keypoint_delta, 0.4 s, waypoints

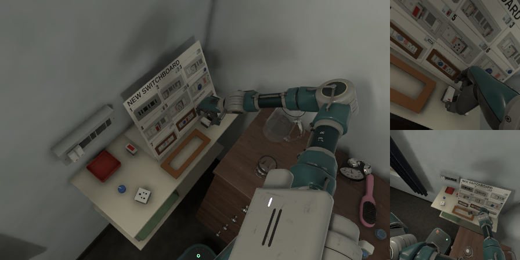R 148 954 617, 1 100 0, -78 0 62, 35, tips 15 12 124, 15 81 125, 6 44 74, -10 40 66, -21 39 60. Base. Camera 1011, 9 86 50, 99 -11 0

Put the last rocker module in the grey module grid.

R503519497496500504504499500t500500500m500500500r500500500l500500500 B500500500
